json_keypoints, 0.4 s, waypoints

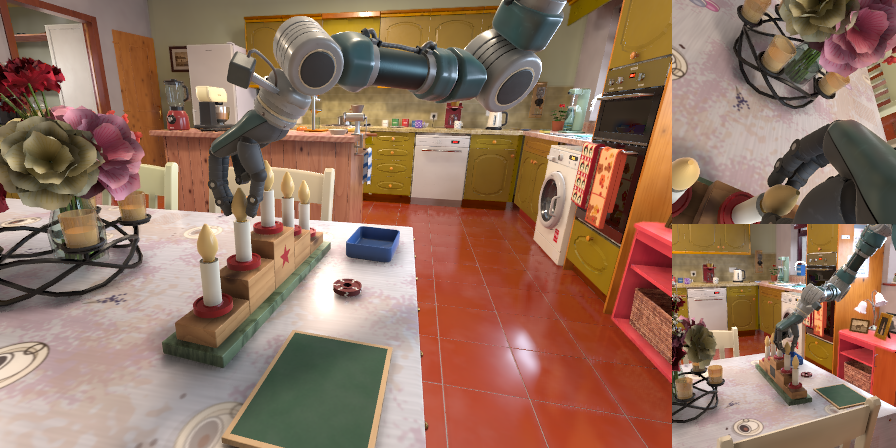R 511 -188 167, 0 1 -100, 95 -31 0, 18, tips 15 28 124, 24 61 125, 6 60 125, -10 42 56, -22 41 51. Base. Camera 314 284 297, 12 -95 -30, -99 -13 2
{"arm": {"points": [511.1, -189.5, 287.2, 493.2, -182.1, 167.2, 528.9, -193.7, 167.1], "thumb": [14.8, 27.9, 124.2], "index": [23.8, 61.2, 125.1], "middle": [5.8, 59.7, 125.2], "ring": [-10.4, 42.0, 56.3], "little": [-21.7, 41.4, 51.0]}, "base": [0.0, 0.0, 0.000]}

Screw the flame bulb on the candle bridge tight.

{"arm": {"points": [511.9, -189.0, 289.7, 501.2, -184.6, 169.7, 522.9, -191.7, 169.7], "thumb": [16.5, 40.9, 120.1], "index": [22.6, 55.4, 123.2], "middle": [6.3, 52.5, 122.1], "ring": [-10.6, 42.2, 56.1], "little": [-21.0, 40.5, 51.8]}, "base": [0.1, 0.1, 0.000]}
